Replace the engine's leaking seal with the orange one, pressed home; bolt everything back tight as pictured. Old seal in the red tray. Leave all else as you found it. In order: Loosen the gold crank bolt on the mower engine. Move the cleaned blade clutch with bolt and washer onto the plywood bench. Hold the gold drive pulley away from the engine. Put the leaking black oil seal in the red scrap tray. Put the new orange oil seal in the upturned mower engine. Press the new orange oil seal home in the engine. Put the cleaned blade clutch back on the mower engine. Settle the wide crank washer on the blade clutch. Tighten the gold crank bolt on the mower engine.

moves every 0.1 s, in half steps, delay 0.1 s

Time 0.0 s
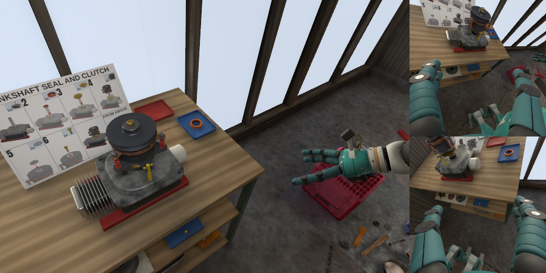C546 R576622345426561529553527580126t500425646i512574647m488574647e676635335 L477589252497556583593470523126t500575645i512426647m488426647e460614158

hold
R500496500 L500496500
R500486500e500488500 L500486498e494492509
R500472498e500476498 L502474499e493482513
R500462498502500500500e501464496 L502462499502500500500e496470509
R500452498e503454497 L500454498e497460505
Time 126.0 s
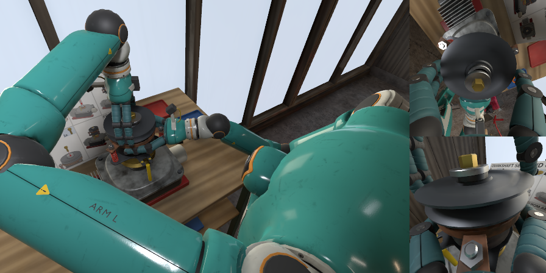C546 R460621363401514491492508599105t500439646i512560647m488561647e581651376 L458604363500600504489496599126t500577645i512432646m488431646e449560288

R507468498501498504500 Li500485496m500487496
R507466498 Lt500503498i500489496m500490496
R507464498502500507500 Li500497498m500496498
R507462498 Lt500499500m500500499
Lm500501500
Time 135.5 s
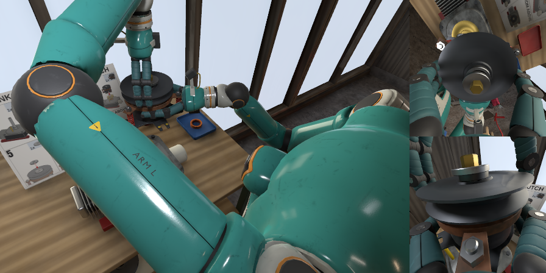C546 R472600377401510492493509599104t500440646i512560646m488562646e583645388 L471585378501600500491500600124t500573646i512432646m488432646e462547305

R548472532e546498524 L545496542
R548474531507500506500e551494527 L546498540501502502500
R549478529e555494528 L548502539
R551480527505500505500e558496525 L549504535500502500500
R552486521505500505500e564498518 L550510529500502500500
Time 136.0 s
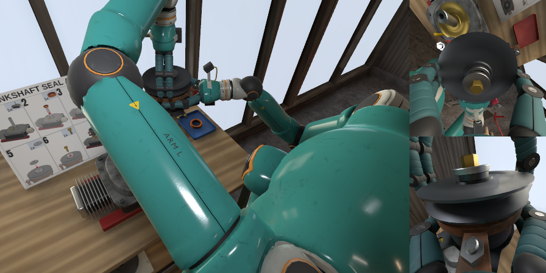C546 R483601389401510493494509599104t500440646i512561646m488562646e596644394 L482586389500600500492500600124t500572646i512432646m488432646e472547316

R553490517e565498512 L551514525
R552492513507500506500e568498507 L552518521
R553498509e569498503 L553522517500502500500
R553504503505500505500e571498495 L551528511
R552506499e568500490 L550530506500502500500
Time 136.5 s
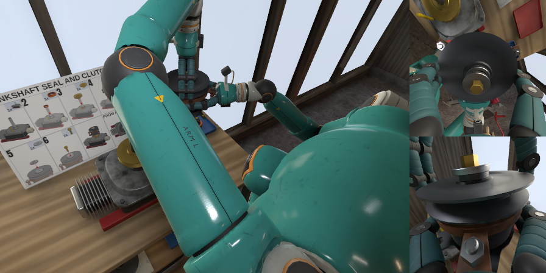C546 R496608395401510495496509600104t500440646i512561646m488562646e614644394 L495593396500600500493500600124t500573646i512432646m488432646e480549323

R549506494505500505500e567498488 L549530502500502500500
R548508491505502505500e566496483 L548532498500502500500
R547510487 L547534495
R547512487 L547536493500502500500i500543501
R545514486505500503500 L545538493
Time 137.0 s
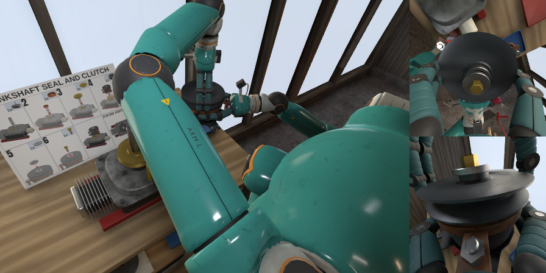C546 R508618396401510497497509600104t500440646i512561646m488562646e632644388 L507603396500600500495500600124t500572646i512432646m488432646e482553326

R545512486 L545536493500502500500
R543514486505500505500 L546536491
R541516485505502505500 L544538490500502500500
R538518487 L541542492
R536520488 L539542493500502498500
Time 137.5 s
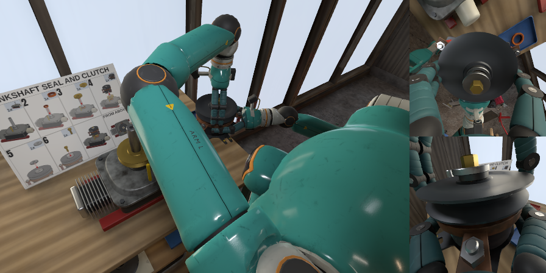C546 R520629394400509499499509600104t500440646i512561646m488562646e649639382 L518615395499600500497500600124t500573646i512432646m488432646e483559328

R532522487505500503500 L535544492
R528524488 L532546494500502500500
R526526488 L529548493
R523528489 L527550492
R519530490505500503500e500454543 L524552494
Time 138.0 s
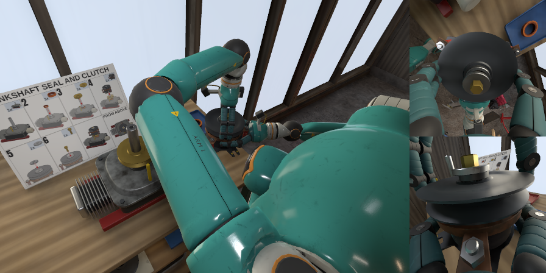C546 R528643392400509499500508600104t500440646i512561646m488562646e660627386 L526628393500600500498500600124t500572646i512432646m488432646e485565330

R514530493e493474529 L520552495
R512532493e489490518 L516552494
R508530494505500503500 L514552493
R506530493 L512550495
R501524494 L507544496
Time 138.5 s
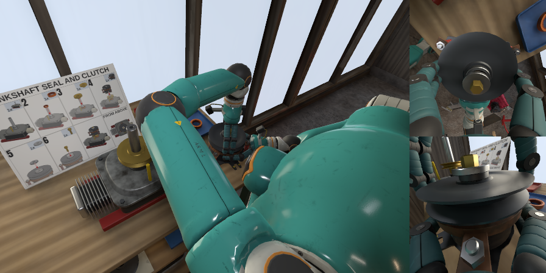C546 R532658391400509500500508600104t500440646i512561646m488562646e658621394 L529644392500600501498499600124t500573646i512432646m488432646e486574332

R499516496 L505538495
R499510496 L505530495
R499500496 L507520498
R499492498 L505512497
hold
